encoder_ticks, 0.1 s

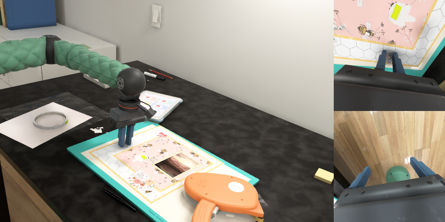R joints 97 25 -86 92 97 -96 67, 805 7 174, 0 0 -100, 0 -100 0, 110. L joints 102 115 -100 119 91 -93 2, 384 734 23, 0 -9 -100, -4 -99 9, 18. Torso joints 459. Camera 1115 134 603, -61 66 -44, 71 70 8
3155,2334,1066,3090,3147,951,2811,110,3214,3359,906,3401,3082,992,2071,18,459

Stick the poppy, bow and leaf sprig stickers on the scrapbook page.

3154,2334,1066,3091,3147,952,2811,110,3226,3360,900,3412,3058,983,2081,17,461
